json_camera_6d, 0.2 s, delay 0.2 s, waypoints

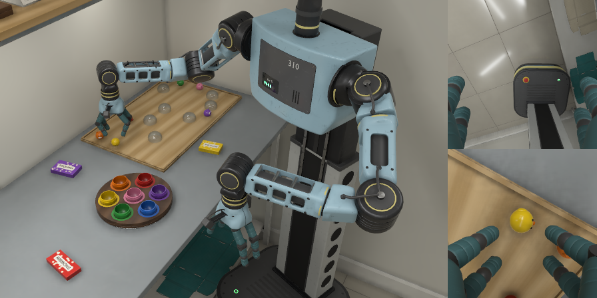R -379 -67 1750, -2 81 59, -100 -2 0, 45, tips 18 -31 131, 19 31 131, -19 31 131, -19 -31 131. L 22 228 1234, -2 80 59, -64 -47 61, 112, tips 19 66 131, 19 -66 131, -19 -66 131, -19 66 131. Base. Camera 1051, 2 -80 -59
{"right": {"position": [-0.379, -0.067, 1.750], "rotation": [-0.008, 0.592, -0.806, -1.000, -0.019, -0.003], "gripper": 0.045, "thumb": [0.018, -0.031, 0.131], "index": [0.019, 0.031, 0.131], "middle": [-0.019, 0.031, 0.131], "ring": [-0.019, -0.031, 0.131]}, "left": {"position": [0.022, 0.228, 1.234], "rotation": [-0.771, 0.369, -0.519, -0.636, -0.466, 0.614], "gripper": 0.112, "thumb": [0.019, 0.066, 0.131], "index": [0.019, -0.066, 0.131], "middle": [-0.019, -0.066, 0.131], "ring": [-0.019, 0.066, 0.131]}, "base": [0.000, 0.000, 0.000]}

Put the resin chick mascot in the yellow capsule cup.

{"right": {"position": [-0.379, -0.057, 1.757], "rotation": [-0.002, 0.595, -0.803, -1.000, -0.018, -0.011], "gripper": 0.037, "thumb": [0.019, -0.026, 0.131], "index": [0.019, 0.027, 0.131], "middle": [-0.019, 0.027, 0.131], "ring": [-0.019, -0.026, 0.131]}, "left": {"position": [0.022, 0.228, 1.234], "rotation": [-0.771, 0.368, -0.520, -0.636, -0.467, 0.614], "gripper": 0.112, "thumb": [0.019, 0.066, 0.131], "index": [0.019, -0.066, 0.131], "middle": [-0.019, -0.066, 0.131], "ring": [-0.019, 0.066, 0.131]}, "base": [0.000, 0.000, 0.000]}
